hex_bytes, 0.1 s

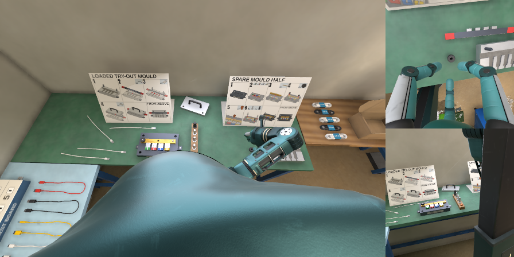R 318 708 285, 14 98 13, 78 -3 -62, 39, tips 0 -28 152, 24 14 152, -24 14 152. Base. Camera 821, 0 89 46, 100 0 0

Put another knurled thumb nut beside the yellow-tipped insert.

81E8398918197617FEBC1800800800800800800800800800800800800
